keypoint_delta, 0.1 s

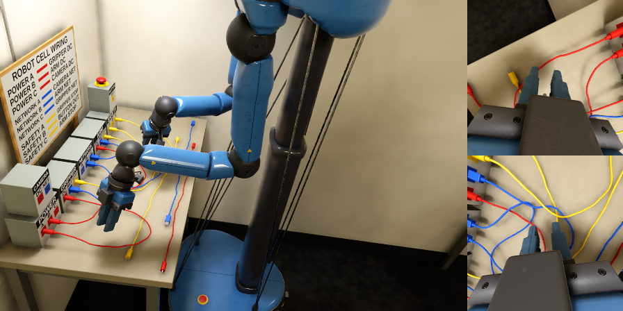R -209 787 1105, -31 91 29, 86 13 49, 22. L -249 787 689, -25 91 -32, -78 0 62, 22. Base. Camera 1711, 9 58 81, 99 -15 0

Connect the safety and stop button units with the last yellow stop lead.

R515503539515502520520499509 L517503506509501488515500498 B500500500
